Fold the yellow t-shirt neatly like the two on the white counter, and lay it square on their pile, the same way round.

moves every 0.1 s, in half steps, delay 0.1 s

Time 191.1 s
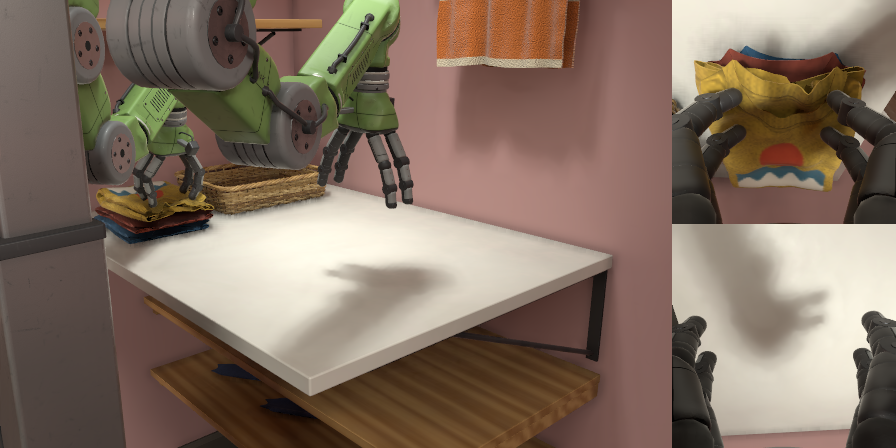C516 R510557508495600505432493573126t518426647i518574647m482574647r482426647e480524441 L416577584486598515425500434071t518544647i518457647m482457647r482543646e408542503

L499508498
L499510498
L498510497
L499508498
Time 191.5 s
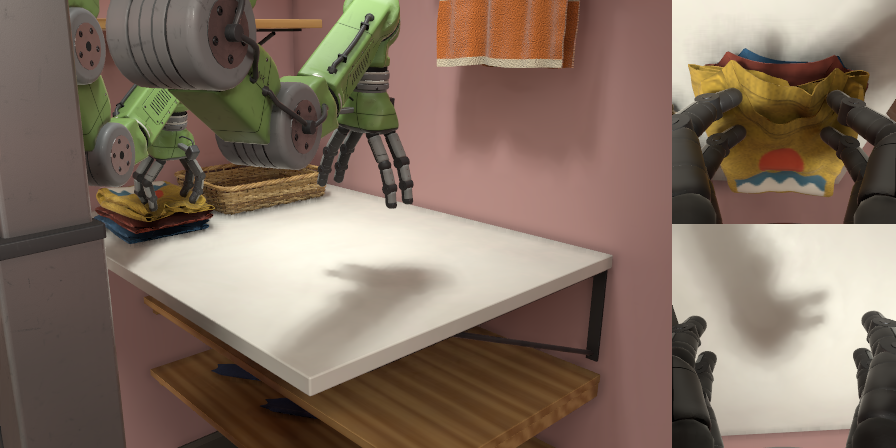C516 R510557508495600505432493573126t518426647i518574647m482574647r482426647e480524441 L416579584486598515425500434071t518544647i518457647m482457647r482543646e408543503

L499508498
L500510497
L500510497
L499510498
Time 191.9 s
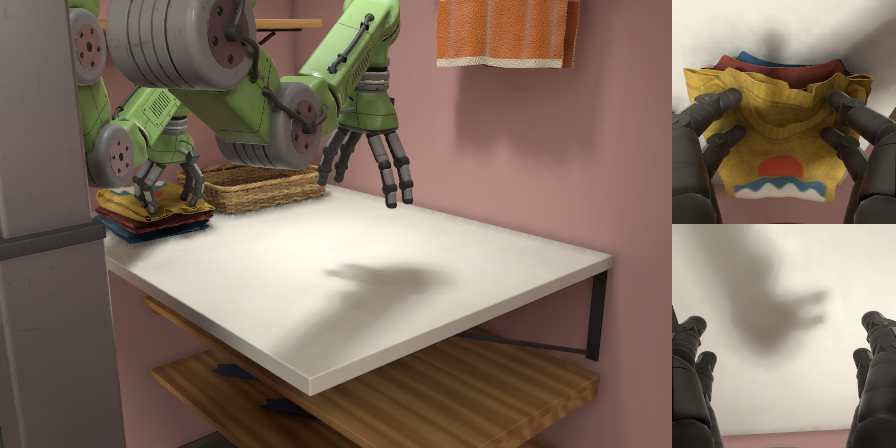C516 R510557508495600505432493573126t518426647i518574647m482574647r482426647e480524441 L416581584486598515425500434071t518544647i518457647m482457647r482543646e408543503

L499498498i500499500
hold
hold
hold
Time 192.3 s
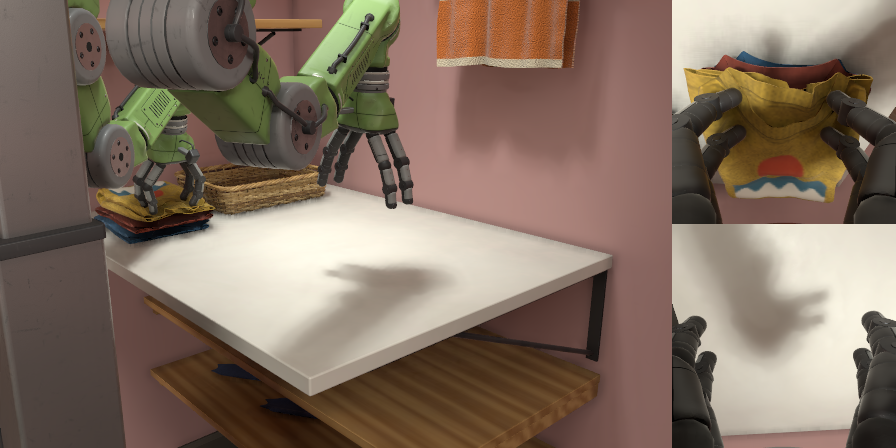C516 R510557508495600505432493573126t518426647i518574647m482574647r482426647e480524441 L416581584486598515425500434071t518544647i518457646m482457647r482543646e408543503

hold
Lt500500499
Lt500506499i500493500m500494500r500506500
Lt500512499i500488500m500491500r500510500
Lt500512500i500487500
Lt500510500i500489499m500495500
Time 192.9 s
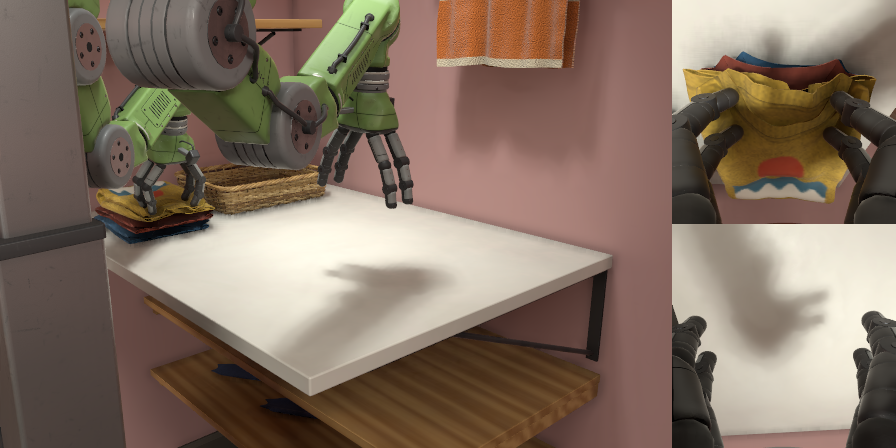C516 R510557508495600505432493573126t518426647i518574647m482574647r482426647e480524441 L416581584486598515425500434086t518551646i518450647m482450647r482549647e408543503

Lr500502500
hold
Lt501500500
Li500499500r500501500
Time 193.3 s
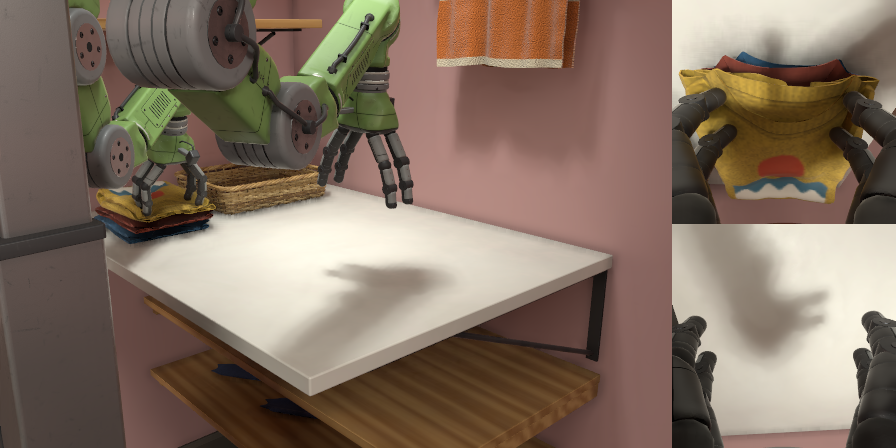C516 R510557508495600505432493573126t518426647i518574647m482574647r482426647e480524441 L415581584486598515425500434097t519557646i518443646m482448647r482552647e408543503

Lt500498500i500500501
Lt500498501i500501501
Lt500495501i500505501m500504500r500495500
Lt500491501i500511501m500510500r500489500
Lt500489500i500514500m500513500r500487500
Li500511500m500509500r500491500
Li500506500r500496500
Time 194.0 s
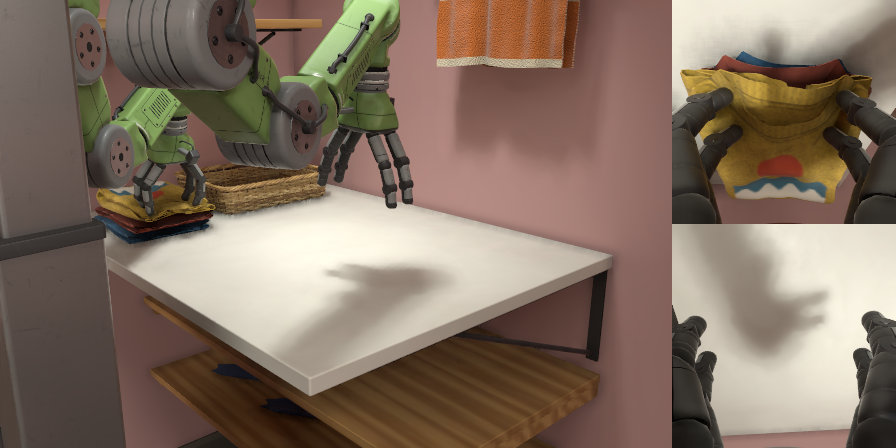C516 R510557508495600505432493573126t518426647i518574647m482574647r482426647e480524441 L416581584486598515425500434079t519548647i518453647m482457647r482542647e408543503

Lt500497500i500503500
hold
Lt500497500r500499500
Lt500500501i500500501m500498501r500502501
Lt500512502i500488502m500485502r500514502
